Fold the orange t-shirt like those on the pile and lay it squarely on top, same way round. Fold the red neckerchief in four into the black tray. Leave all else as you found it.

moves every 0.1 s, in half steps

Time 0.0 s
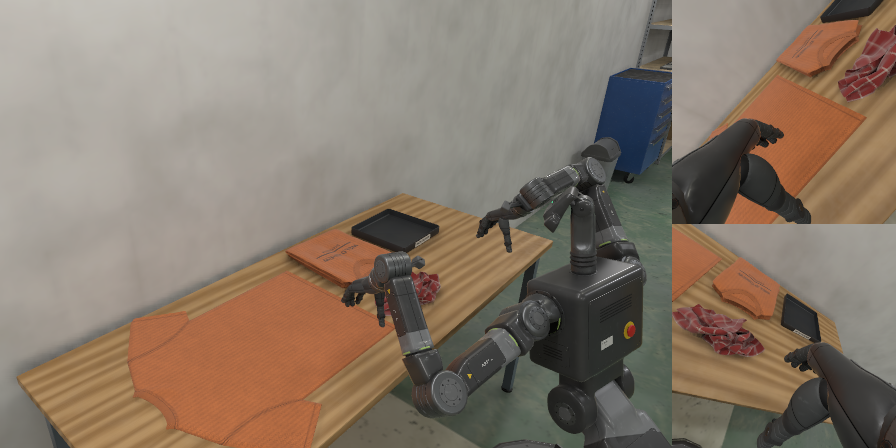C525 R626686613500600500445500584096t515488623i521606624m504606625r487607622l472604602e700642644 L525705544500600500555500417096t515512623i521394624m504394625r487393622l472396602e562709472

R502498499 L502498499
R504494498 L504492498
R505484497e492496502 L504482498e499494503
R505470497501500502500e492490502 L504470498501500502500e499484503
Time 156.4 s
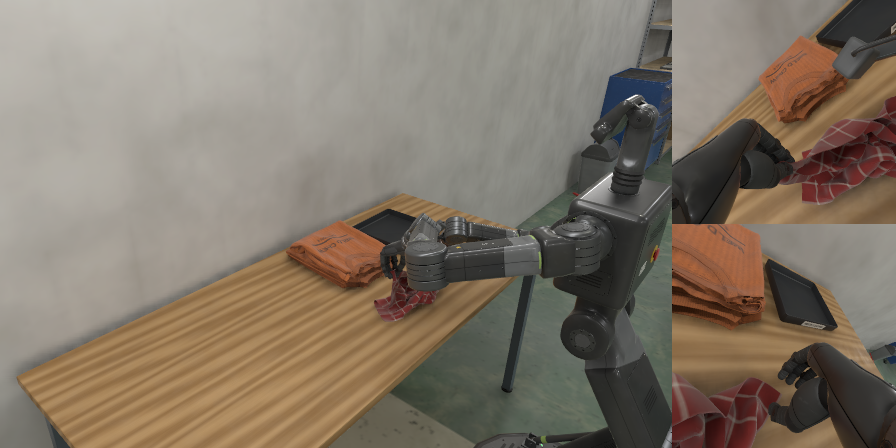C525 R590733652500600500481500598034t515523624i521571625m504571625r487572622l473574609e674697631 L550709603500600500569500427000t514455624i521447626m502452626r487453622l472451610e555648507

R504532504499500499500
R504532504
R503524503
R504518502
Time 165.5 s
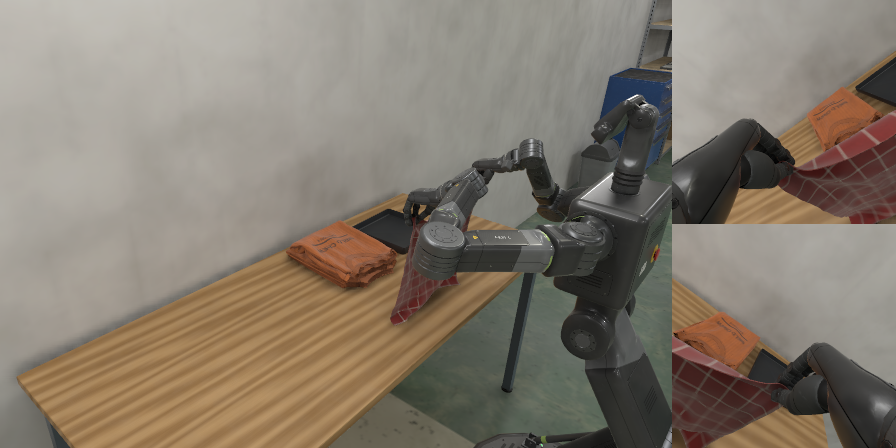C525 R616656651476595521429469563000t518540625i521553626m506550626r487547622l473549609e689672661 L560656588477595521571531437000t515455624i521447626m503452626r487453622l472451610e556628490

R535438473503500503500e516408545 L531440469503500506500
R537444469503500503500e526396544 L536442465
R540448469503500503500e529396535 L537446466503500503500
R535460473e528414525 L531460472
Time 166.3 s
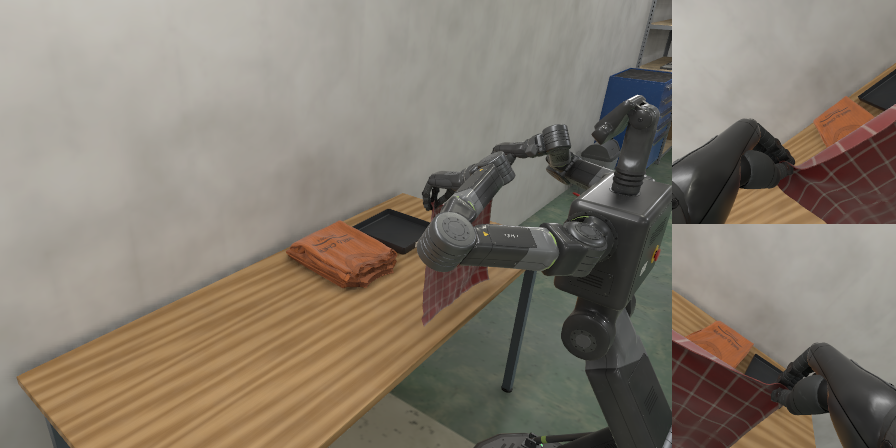C525 R626641642473593524431464562000t518540625i521553626m506550626r487547622l473549609e695644671 L569641579473593524570536438000t515455624i521447626m502452626r487453622l472451610e558621486

R501498501
hold
hold
hold
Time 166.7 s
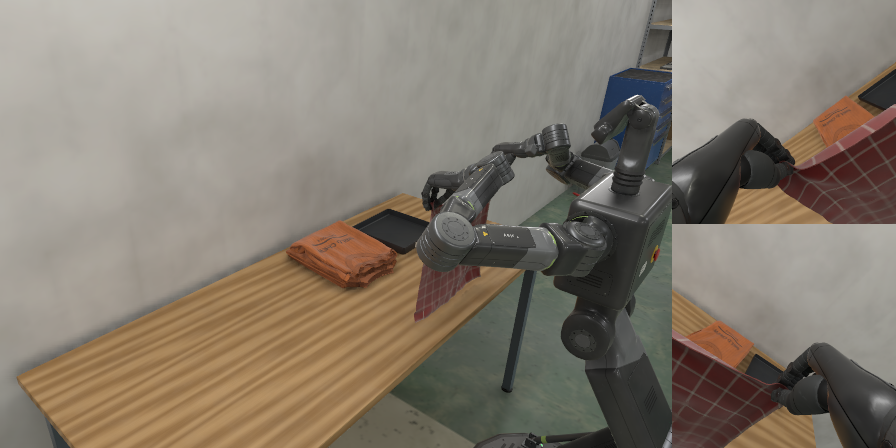C525 R626641642474593524431464563000t518540625i521553626m506550626r487547622l473549609e695644671 L569641579473594523570535438000t515455624i521447626m502452626r487453622l472451610e558621486

hold
hold
hold
hold
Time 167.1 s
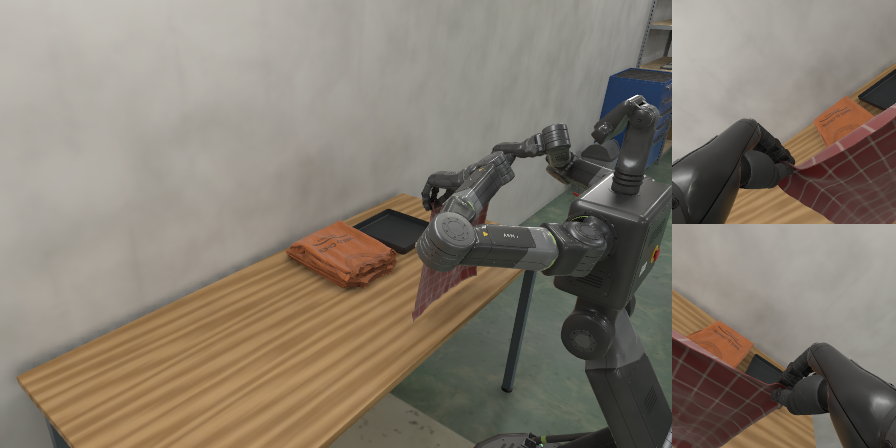C525 R626641642474593524431464563000t518540625i521553626m506550626r487547622l473549609e695644671 L569641579473594523570535438000t515455624i521447626m502452626r487453622l472451610e558621486

hold
hold
hold
hold
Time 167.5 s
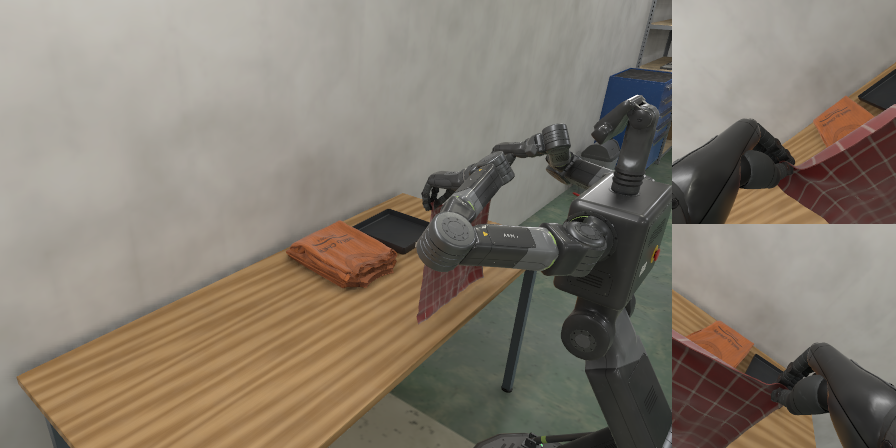C525 R626641642474593524431464563000t518540625i521553626m506550626r487547622l473549609e695644671 L569641579473594523570535438000t515455624i521447626m502452626r487453622l472451610e558621486

hold
hold
hold
hold
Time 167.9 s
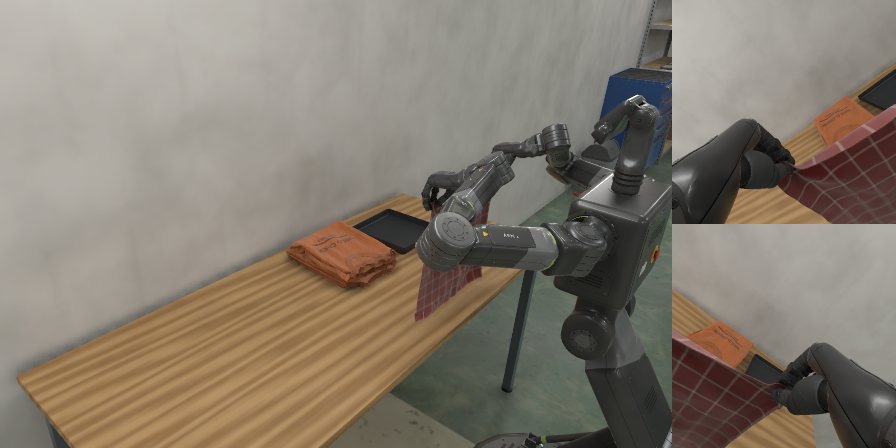C525 R626641642474593524431464563000t518540625i521553626m506550626r487547622l473549609e695644671 L569641579473594523570535438000t515455624i521447626m502452626r487453622l472451610e558621486

hold
hold
hold
hold
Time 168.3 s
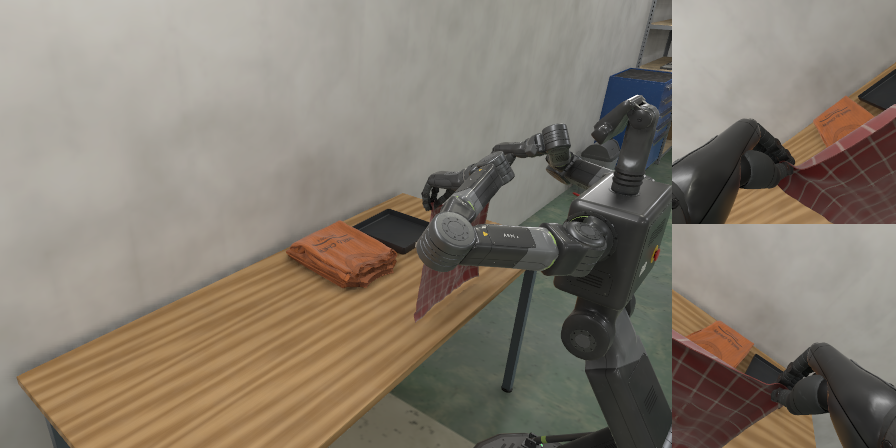C525 R626641642474593524431464563000t518540625i521553626m506550626r487547622l473549609e695644671 L569641579473594523570535438000t515455624i521447626m502452626r487453622l472451610e558621486

hold
hold
hold
hold
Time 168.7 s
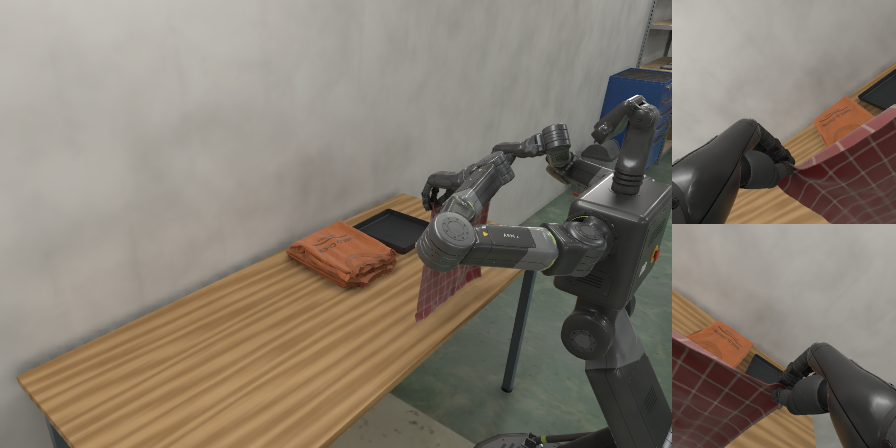C525 R626641642474593524431464563000t518540625i521553626m506550626r487547622l473549609e695644671 L569641579473594523570535438000t515455624i521447626m502452626r487453622l472451610e558621486

hold
hold
R498508504 L497506503
R492516510e514502501 L493516507
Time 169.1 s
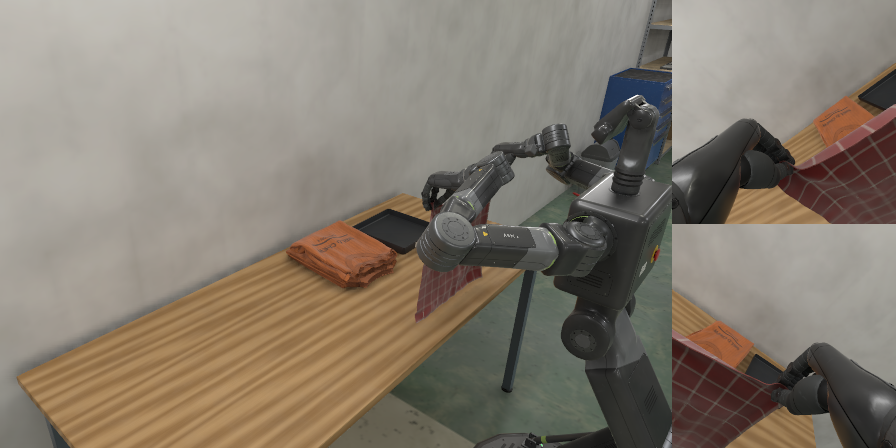C525 R626641643473593524431464562000t518540625i521553626m506550626r487547622l473549609e696644671 L569641579473593524570536438000t515455624i521447626m502452626r487453622l472451610e558621486

R487528515499500499500e524500503 L485528513499500499500
R481532520e531494504 L481532520
R473534527499500499500e528494504 L473534527499500499500
R469530531499500499500e518502502 L469530528499500499500
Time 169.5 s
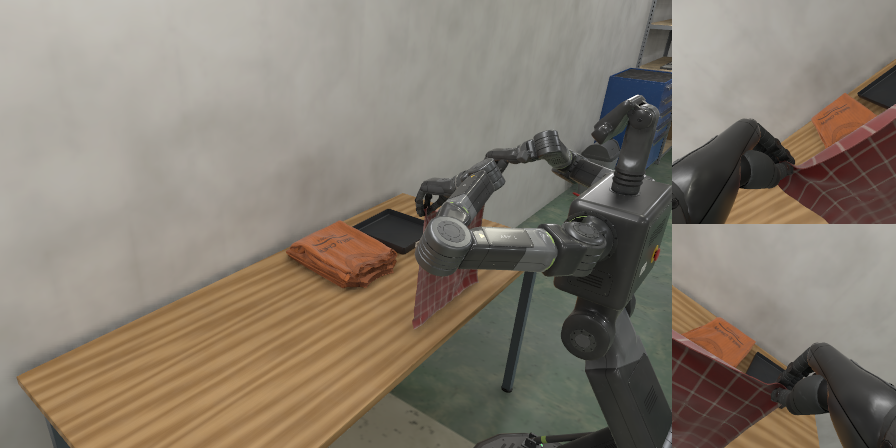C525 R622648646475594523430466563000t518540625i521553626m506550626r487547622l473549609e701644672 L565648583474594523570534437000t515455624i521447626m502452626r487453622l472451610e557625487

R466528531e508512500 L466530531
R466528531497500500500 L466528531499500499500
R466532531 L466530531
R467530532499500499500 L466530531499500499500
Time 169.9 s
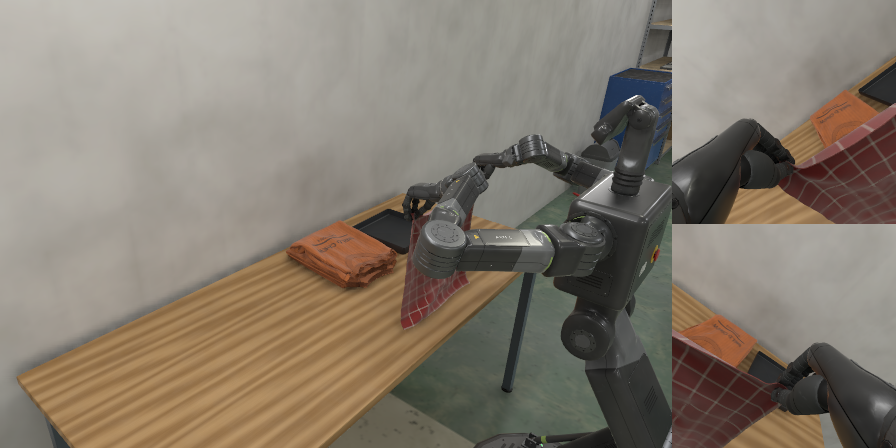C525 R614654653476595522430467563000t518540625i521553626m506550626r487547622l473549609e702647672 L557654589476595521571532437000t515455624i521447626m502452626r487453622l472451610e556628491

R469534528 L467532530m503512493
R469532528499500499500 L469534528499500499500
R470534527 L470534527
R472534528499500499500 L470534527
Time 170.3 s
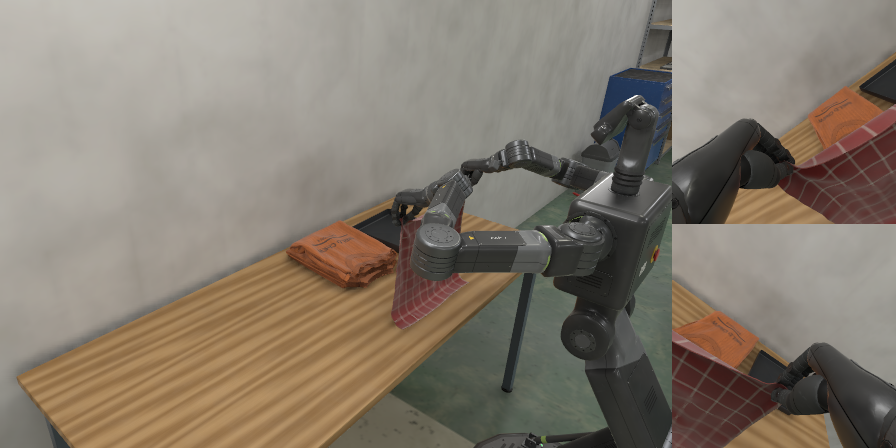C525 R608661659477595521429469564000t518540625i521553626m506550626r487547622l473549609e700651671 L551661595477595520571531436000t515455624i521447626m503452626r487453622l472451610e555632494

R472536528499500499500 L472536525499500499500
R470536527 L472536525e498508518
R472536525e490524492 L472536525
R473538527499500499500 L473536527500500500500
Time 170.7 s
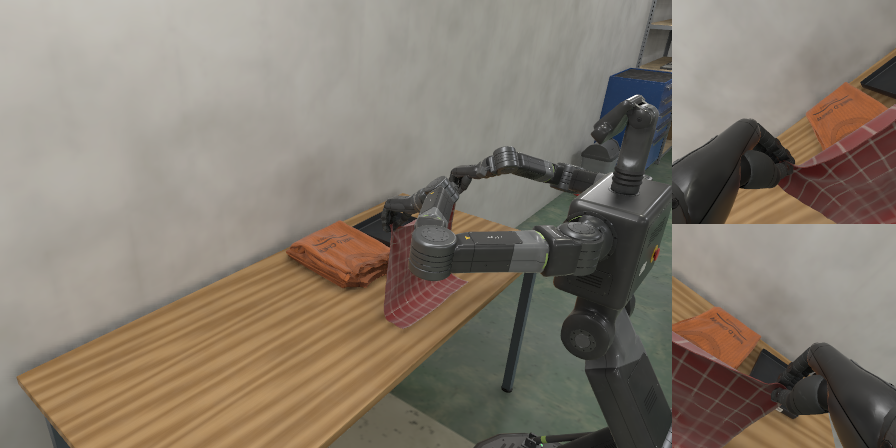C525 R601669665478596520429471564000t518540625i521553626m506550626r487547622l473549609e699654670 L544669601478596519571529436000t515455624i521447626m503452626r487453622l472451610e555634498

R475538526 L475538526
R473540524 L473538524
R473540524 L475538523500500500500
R475540523500500500500 L475540523
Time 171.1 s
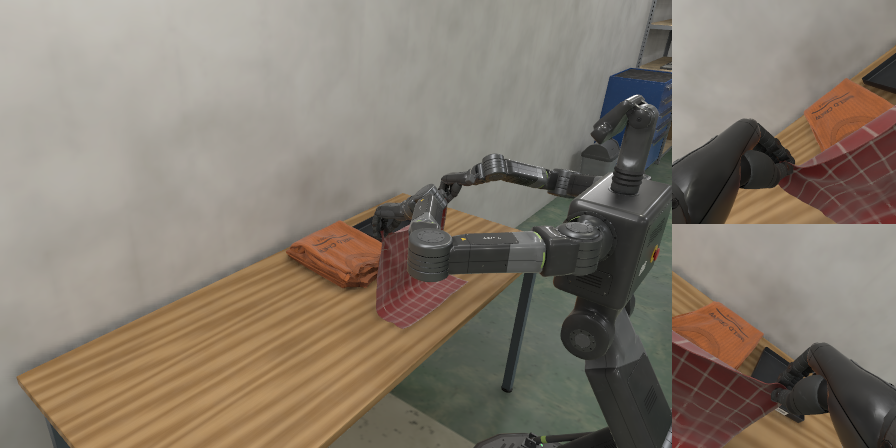C525 R596678670479596519429472564000t518540625i521553626m506550626r487547622l473549609e697659668 L539677606478596519571529436000t515455624i521447626m503452626r487453622l472451610e554638502

R475540523 L475540523500500500500
R476540524 L475542523
R478542523 L476542521500500500500
R476542521 L479544522
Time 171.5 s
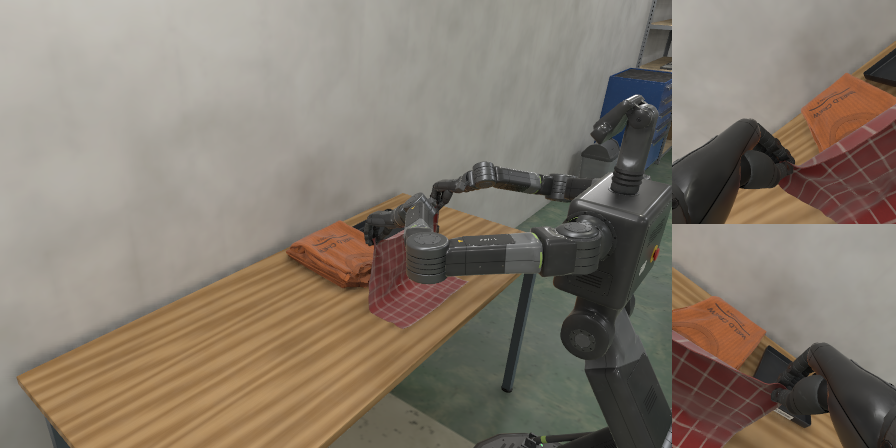C525 R590686675480596519428472564000t518540625i521553626m506550626r487547622l473549609e694662667 L533686611479596518571528436000t515455624i521447626m503452626r487453622l472451610e554642507

R478542520 L478540520
R482538519 L479538519e502512523
R485530513 L484530515
R490522509500500500500 L490522509
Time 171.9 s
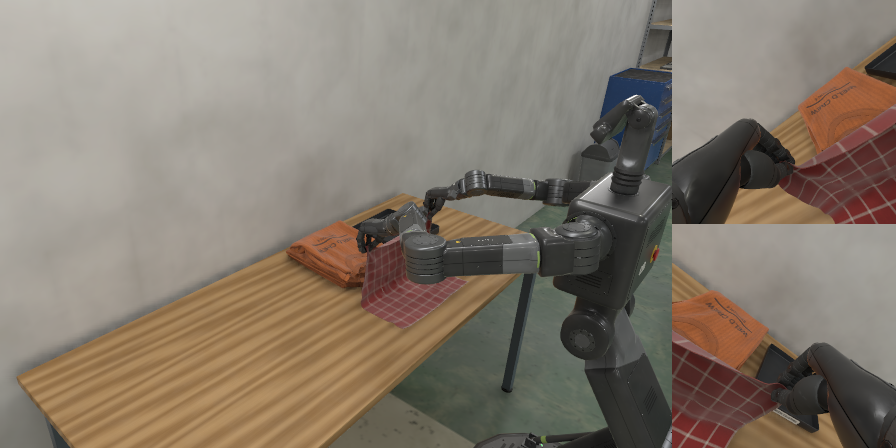C525 R586695679479596519428472564000t518540625i521553626m506550626r487547622l473549609e692665665 L529695615479596518571528436000t515455624i521447626m503452626r487453622l472451610e555645511

R497512506 L496510504
hold
R501498499
Re500492503
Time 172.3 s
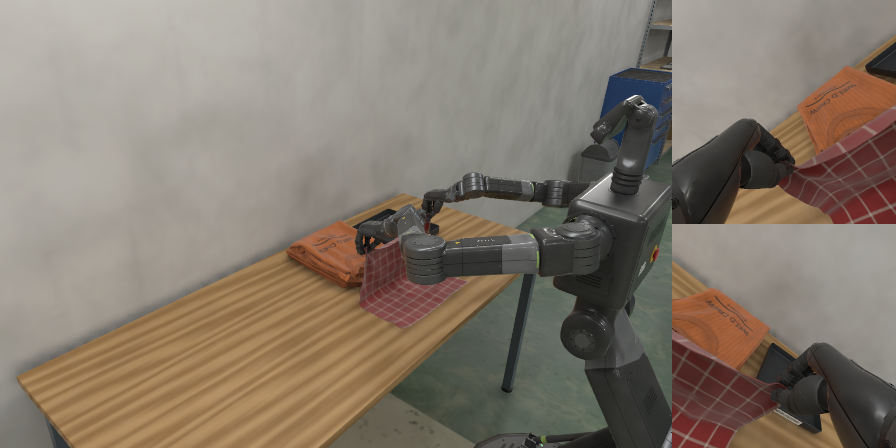C525 R585696679479596519428472564000t518540625i521553626m506550626r487547622l473549609e691666664 L528696616479596518571528436000t515455624i521447626m503452626r487453622l472451610e555646512

hold
L501498499
hold
hold
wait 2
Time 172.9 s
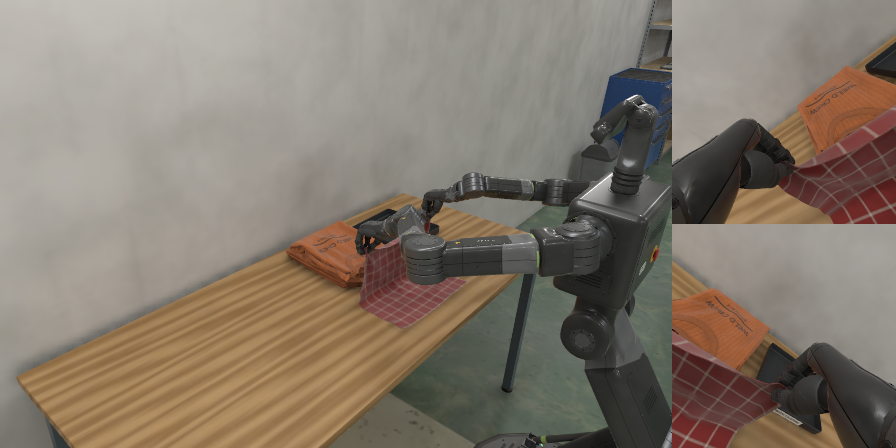C525 R585696679479596519428472564000t518540625i521553626m506550626r487547622l473549609e691665665 L528696616479596518571528436000t515455624i521447626m503452626r487453622l472451610e555646512

R507504493501500501500 L507504493501500501500
R515514487503500503500 L515514487503500503500
R524526479504500504500 L524526479504500504500
R528532472504500507500 L530532473505500506500
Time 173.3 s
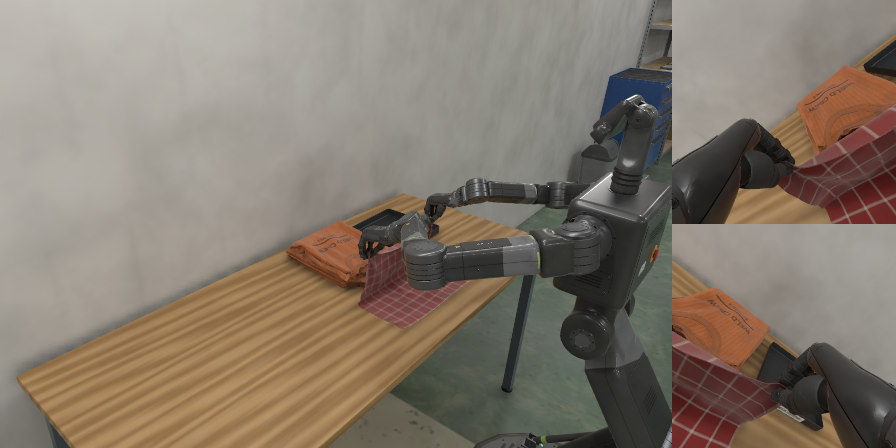C525 R588700677477595520429469564000t518540625i521553626m506550626r487547622l473549609e694667665 L531700613477595520571531436000t515455624i521447626m503452626r487453622l472451610e555648509

R533538468505500509500 L534538469505500506500
R536538468507500507500 L534540466507500507500
R537538466507500507500 L534540466507500507500
R537538466505500506500 L537538466507500507500
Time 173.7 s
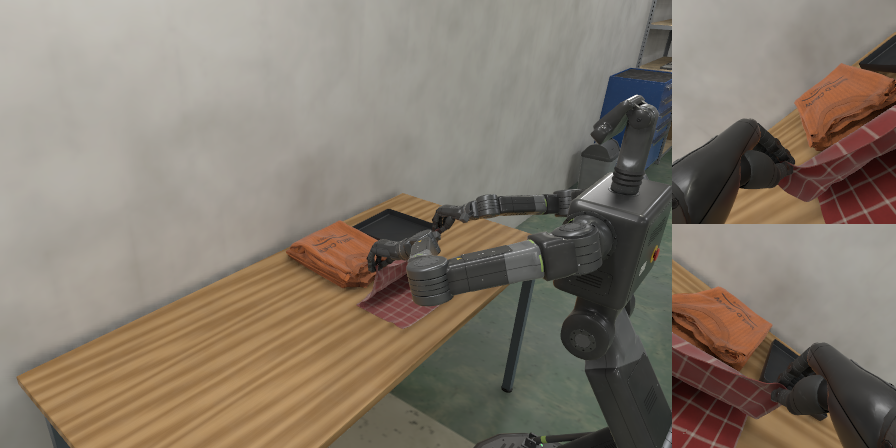C525 R594708670472593524431463562000t518540625i521553626m506550626r487547622l473549609e701674663 L537708607472593525569537438000t515455624i521447626m503452626r487453622l472451610e557655503

R537538466505500506500 L538538468505500506500e508524474
R537538466507500507500 L538538468505500506500e510526475
R537538466507500507500 L537538466507500507500e510526475
R536540468505500506500 L537540466507500507500
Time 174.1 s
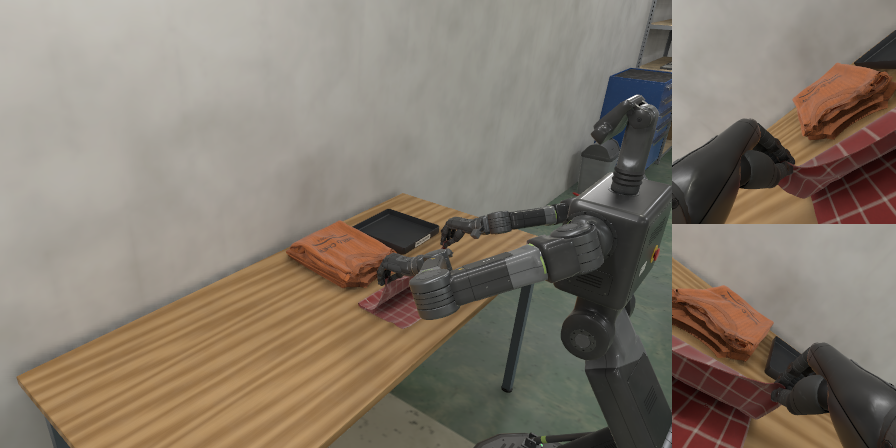C525 R602716664468590528433457560000t518540625i521553626m506550626r487547622l473549609e709679660 L545716600468590529567543440000t515455624i521447626m503452626r487453622l472451610e559660498

R536540468505500506500e530520486 L536540468507500507500
R534542469507500507500e529520484 L534540469505500506500
R534542469507500507500 L534542469505500506500
R534544469505500506500 L534544469505500506500
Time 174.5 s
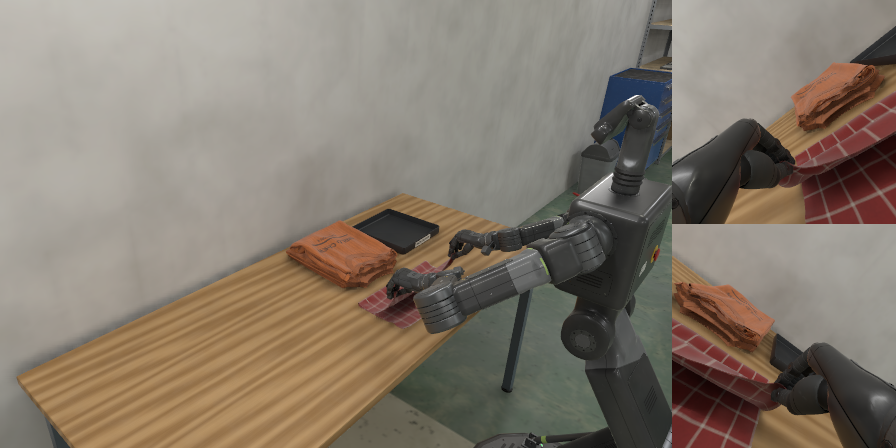C525 R608724658463587532435451559000t518540625i521553626m506550626r487547622l473549609e715684657 L551725595464588532565548442000t515455624i521447626m503452626r487453622l472451610e561666494

R532544473505500506500 L533544470505500506500
R530548473505500506500 L531546475505500506500
R525548477504500504500 L527546479505500506500
R522546480504500504500 L524546479504500504500e513524496
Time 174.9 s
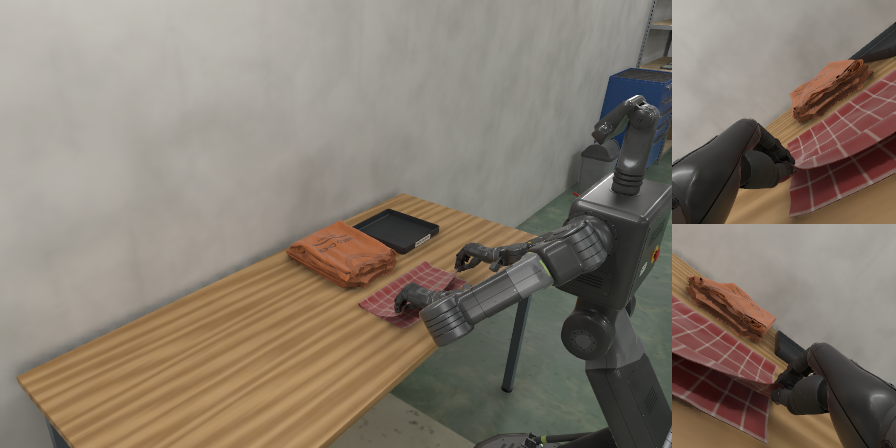C525 R614734653460585535437447557000t518540625i521553626m506550626r487547622l473549609e720689652 L557734590460585535563553443000t515455624i521447626m503452626r487453622l472451610e565673491

R518538484 L518538484
R513528488 L512528489501500501500
R507514493501500501500e500502497 L506514495501500501500
hold
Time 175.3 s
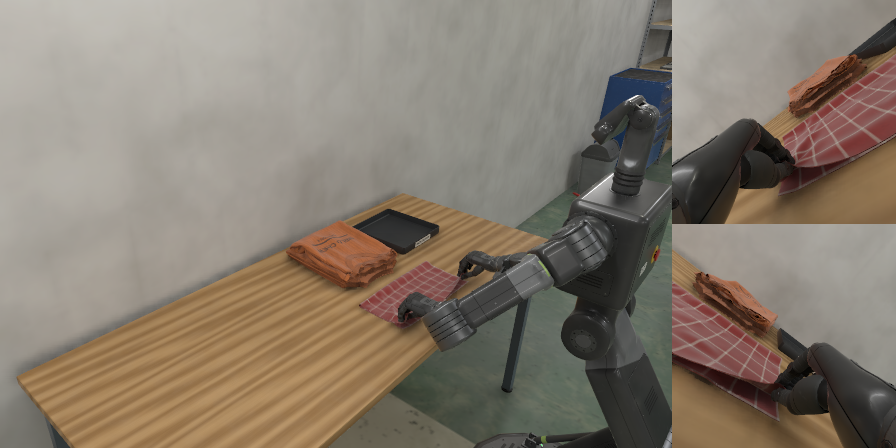C525 R616739651459584536438445556000t518540625i521553626m506550626r487547622l473549609e722692650 L559739588460584536563554444000t515455624i521447626m503452626r487453622l472451610e567676491

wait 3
L501498499
hold
R499500501
hold
hold
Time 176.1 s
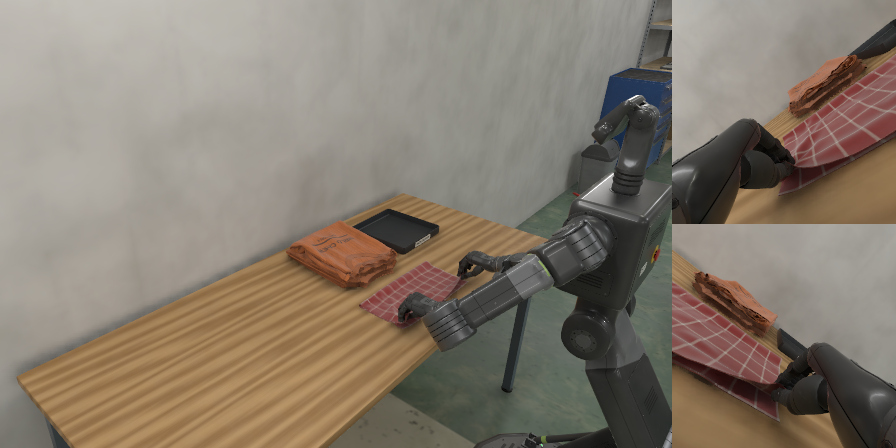C525 R616739651459584536438446556000t518540625i521553626m506550626r487547622l473549609e721691650 L559739588460584536562554444000t515455624i521447626m503452626r487453622l472451610e567676491

hold
R500498500t503541477i497476488 L499500501t506464479l500499500
Rt501530485i498484493m499494496r500504500l499504500 L497500503t504475487i498516493m502505496r500495500l499495500
R499498501t498507495i499500498m498507499r499514501l499510500 Lt501498497i499500498m501492500r499486502l498486501
R500498503t497491499i500509499m499510498r500516500l499520501 L497498503t500515500i500488500m500487500r499484500l500483500
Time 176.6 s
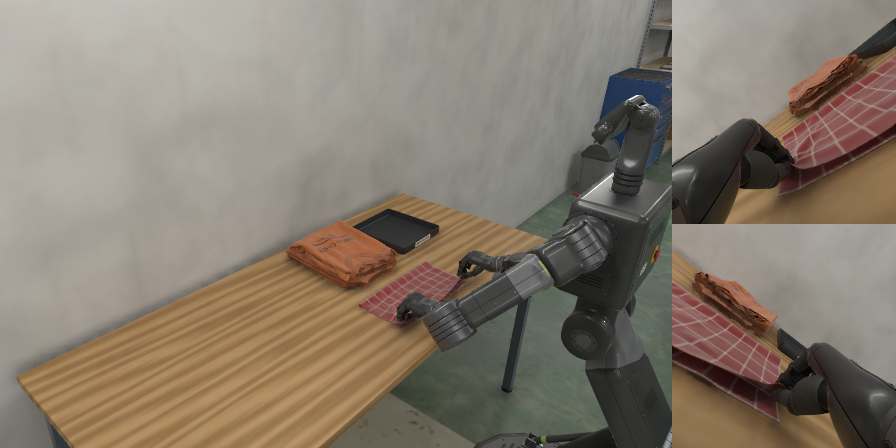C525 R615739651459584536438446556000t517540625i520554626m505551625r487552622l472553609e721691650 L559739588460584536563554444000t515454624i521446626m503450626r487448622l471446610e567676491

R500498503t498487499i501513499m499513499r501511500l500514500 L497498503t500519501i500486500m501484500r501489500
R501498501501500499500t498484500i501513499m500513500r501508499 Lt500520501i500489499m501487499r501492499l502494499
R506498495t499493500i500506500m500507501l501502499 L506498495t500508501i500496499m501494500l501497499
R513496488i500501500r500503500 L513498488t500501500i500501499m500499500
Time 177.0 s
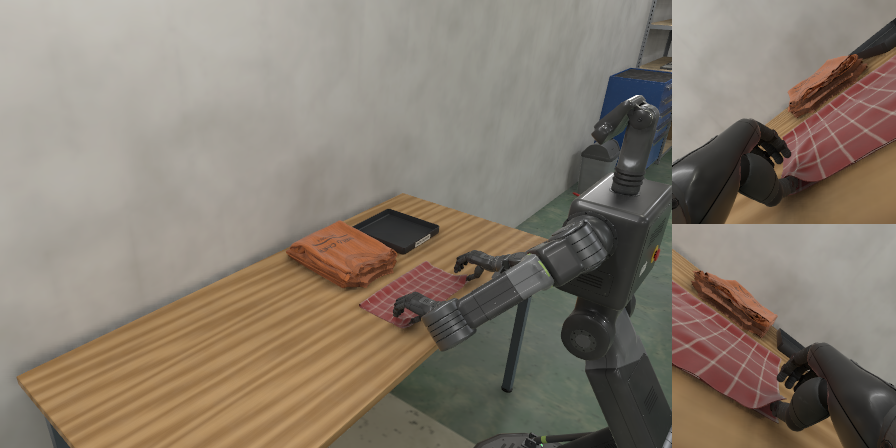C525 R616739651460584537437445556025t515527624i521567625m504566625r488565621l472567609e721691650 L559739588460584536562554444026t515474624i521433625m504434625r488435622l472433609e567676491

R521498484t500501501i500498501 L518498481
R521498484 L518498481
R521498484i500499500 L518498481
R519496485 L516496482
